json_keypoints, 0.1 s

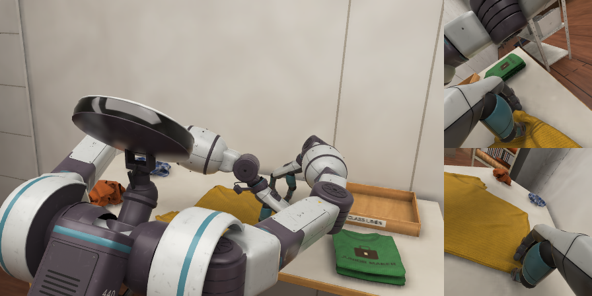R 986 -116 821, 0 0 -100, 11 99 0, 17, tips 21 39 153, 30 76 154, 6 77 154. L 663 -186 822, 0 0 -100, -8 100 0, 28, tips 21 -33 153, 30 -82 154, 6 -82 154. Base. Camera -482 -473 1487, 88 37 -30, 40 -92 3
{"right": {"points": [985.9, -115.5, 940.9, 983.8, -134.2, 820.9, 988.0, -97.1, 820.9], "thumb": [21.4, 38.8, 152.8], "index": [29.6, 76.4, 153.9], "middle": [6.1, 76.7, 153.9]}, "left": {"points": [662.8, -186.3, 941.9, 660.7, -161.7, 822.0, 664.5, -209.9, 821.8], "thumb": [21.5, -33.5, 152.9], "index": [29.8, -82.4, 154.3], "middle": [5.7, -82.1, 154.2]}, "base": [0.0, 0.0, 0.000]}

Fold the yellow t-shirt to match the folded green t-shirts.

{"right": {"points": [987.0, -113.0, 937.9, 985.0, -129.7, 818.0, 988.6, -97.8, 817.8], "thumb": [21.4, 40.6, 153.3], "index": [29.6, 73.9, 155.0], "middle": [6.1, 72.7, 154.9]}, "left": {"points": [663.4, -182.9, 938.9, 661.3, -161.9, 818.9, 664.6, -204.0, 818.9], "thumb": [21.4, -35.7, 153.0], "index": [29.8, -78.4, 154.3], "middle": [5.7, -78.1, 154.2]}, "base": [0.2, 0.0, 0.000]}
